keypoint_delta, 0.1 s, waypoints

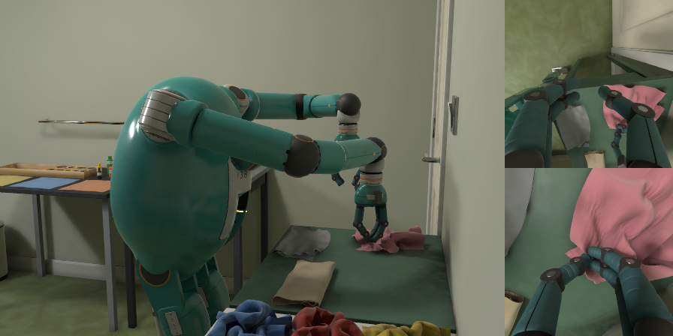R 312 446 1449, 0 100 0, 95 0 31, 0, tips 0 -4 146, 12 7 147, -12 6 147. L 293 342 1700, 1 100 0, 90 -1 -44, 26, tips 0 23 145, 12 -21 146, -12 -21 146. Base. Camera 1299, 0 17 98, 100 1 0

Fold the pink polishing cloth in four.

R487500480494500499502501504t500515493i500489495m500488495 L499501499501499501500499500t500500500i500500500m500499501 B500500500
